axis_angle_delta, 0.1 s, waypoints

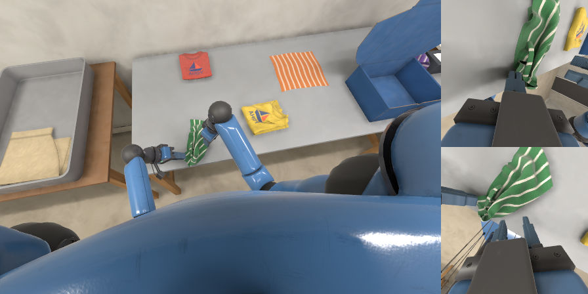R 430 -35 898, 9 19 -98, 63 -77 -9, 36. L 406 102 828, 11 -68 -73, -9 -74 67, 2. Base. Camera 88 -12 1594, 39 -8 -92, -20 -98 0

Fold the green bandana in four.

right position: 1.5 2.2 -0.5; rotation: 0.17 0.26 -0.95 15.4
left position: 0.0 0.0 0.0; rotation: -1.00 -0.09 0.02 3.2; gripper: 0.3
base: 0.0 0.0 0.0
